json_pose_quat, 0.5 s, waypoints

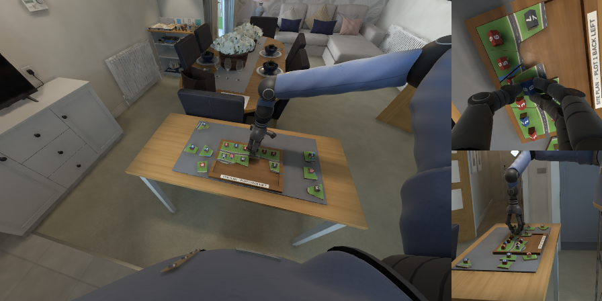R 687 -182 95, 0 1 -100, -81 59 0, 15, tips 0 -19 177, 15 20 178, -15 16 177. Base. Camera 134 -7 754, 63 -1 -77, -2 -100 0
{"arm": {"position": [0.687, -0.182, 0.095], "rotation": [0.003, -0.451, 0.892, 0.004], "gripper": 0.015, "thumb": [0.000, -0.019, 0.177], "index": [0.015, 0.020, 0.178], "middle": [-0.015, 0.016, 0.177]}, "base": [0.000, 0.000, 0.000]}

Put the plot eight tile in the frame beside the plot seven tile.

{"arm": {"position": [0.627, -0.234, 0.069], "rotation": [-0.001, -0.440, 0.898, 0.006], "gripper": 0.013, "thumb": [0.000, -0.018, 0.176], "index": [0.015, 0.018, 0.177]}}
